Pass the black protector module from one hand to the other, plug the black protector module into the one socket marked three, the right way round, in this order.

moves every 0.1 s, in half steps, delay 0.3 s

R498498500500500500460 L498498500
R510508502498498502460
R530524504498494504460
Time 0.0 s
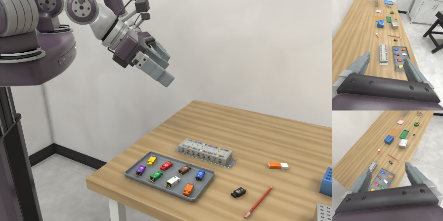C524 R502554419575565509509503400094e437451425 L494571510562556444433500426094e432475540

R552542508496490508475
R572554508492484512500 L500500502
R582562510490478516500
R582564512490474518500
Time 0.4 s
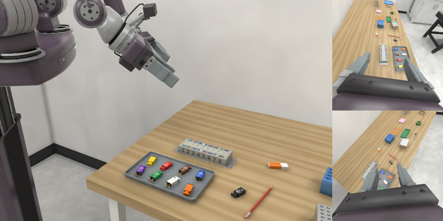C524 R508560420573568511514502401036e444456423 L494571510562556444433500426094e432475540

R580564512490470518500 L498498500
R580564510490470516500
R580564508490470516500
R580562510492472514500
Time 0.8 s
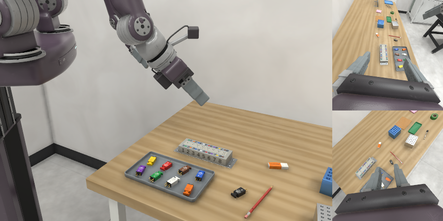C524 R527574422560578519533498406036e461468422 L494571510561556444433500426094e432475540

R576558508494478512500
R566550506496482508500
R550536504496488504500
R534522504
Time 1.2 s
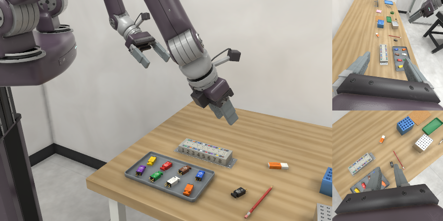C524 R542587424547584525550498414036e472481421 L494571510562556444433500426094e432475540

R520512504
R506504502500500500500
R500498500
hold
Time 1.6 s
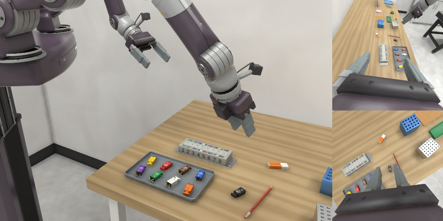C524 R552595425542587527556499417036e479495422 L494571510561556444433500426094e431475540

hold
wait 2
R496494502
hold
hold
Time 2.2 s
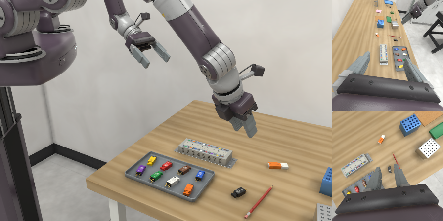C524 R553595425542587527556499417036e480496422 L494571510561556444433500426094e432475540

hold
R498500502 L498500502
R498506502e500510500 L498506502e502510500
R496518500e500522500 L498518500e500522500
R496532500e500534500 L496532500e500536500
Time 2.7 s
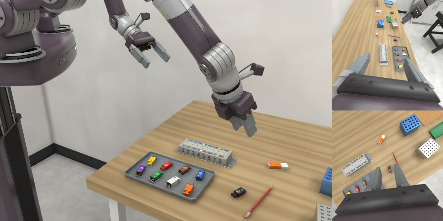C524 R552595425542587527556499417036e480496422 L494571510561556444433500426094e432475540

R498542500e502544500 L498542500e504544500
R498548502e504550500 L498550502e508550502
R498544502e502546500 L498546502e506546500
R498540502e500542500 L498540502e502542500
